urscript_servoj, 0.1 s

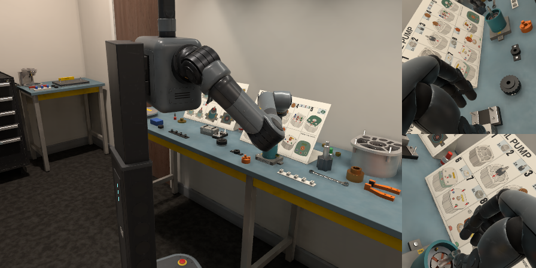R joints 28 40 -45 111 47 -54 2, 543 -26 967, 7 11 -99, 57 81 13, 20, tips 17 28 123, 25 63 124, 6 65 124, -13 40 66. L joints -34 67 27 130 91 -63 -31, 393 378 1038, 0 0 -100, -70 71 0, 35, tips 17 -21 124, 26 -72 125, 6 -72 125, -13 -41 67. Torso joints 767. Base. Camera -371 -1119 1443, 42 84 -34, 90 -44 1
servoj([0.4866, 0.6935, -0.7823, 1.9389, 0.8275, -0.9423, 0.0312]) # right
rq_move(203) # right
set_thumb([0.017, 0.028, 0.123]) # right
set_index([0.025, 0.063, 0.124]) # right
set_middle([0.006, 0.065, 0.124]) # right
set_ring([-0.013, 0.040, 0.066]) # right
servoj([-0.5984, 1.1658, 0.4765, 2.2736, 1.5938, -1.1029, -0.5404]) # left
rq_move(162) # left
set_thumb([0.017, -0.021, 0.124]) # left
set_index([0.026, -0.072, 0.125]) # left
set_middle([0.006, -0.072, 0.125]) # left
set_ring([-0.013, -0.041, 0.067]) # left
set_torso([0.767])
set_base([0.000, 0.000, 0.0000])

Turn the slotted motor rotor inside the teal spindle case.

servoj([0.4842, 0.6908, -0.7855, 1.9326, 0.8247, -0.9363, 0.0280]) # right
rq_move(200) # right
set_thumb([0.017, 0.027, 0.123]) # right
set_index([0.025, 0.065, 0.124]) # right
set_middle([0.006, 0.064, 0.124]) # right
set_ring([-0.013, 0.041, 0.066]) # right
set_base([0.000, 0.000, -0.0003])
